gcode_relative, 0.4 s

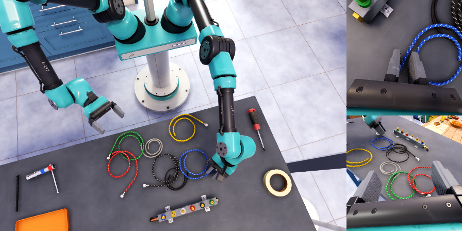R 620 -279 1018, 82 54 -19, 58 -74 35, 94. L 903 73 884, 32 -56 -77, -86 -50 1, 18. Camera 906 -84 1769, -32 6 -95, 25 97 -2

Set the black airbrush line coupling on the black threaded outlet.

T2 G91 G1 X0.1 Y1.6 Z-16.0
